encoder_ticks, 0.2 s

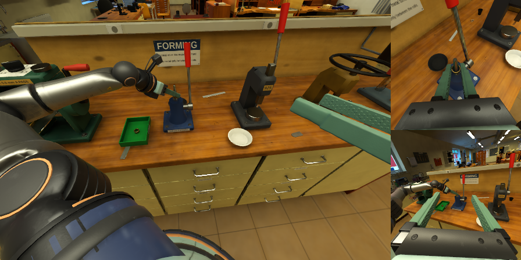R joints 50 15 -17 142 -114 77 31, 333 18 376, 35 93 -7, 90 -36 -24, 80. L joints 99 99 -96 119 -110 47 27, 472 447 160, 76 0 -65, 0 -100 0, 21. Torso joints 352. Camera 104 50 494, 55 43 -72, 62 -79 0
2617,2219,1857,3663,756,2922,2406,80,3171,3175,958,3401,795,2586,2360,21,352

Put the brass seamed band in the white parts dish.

2617,2219,1857,3664,756,2922,2406,80,3171,3175,959,3401,795,2586,2360,0,352
